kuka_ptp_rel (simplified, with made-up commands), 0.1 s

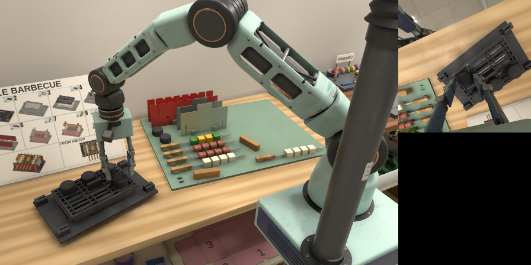R joints -52 47 -14 83 13 52 40, 455 387 948, 0 0 -100, 11 99 0, 51. Torso joints 420. Base. Camera -366 534 1575, 76 -37 -53, -43 -90 1

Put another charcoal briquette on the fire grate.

PTP_REL {A1 1.47, A2 -0.01, A3 -0.23, A4 -0.47, A5 -0.35, A6 -0.10, A7 -1.38}
GRIP(57.7)
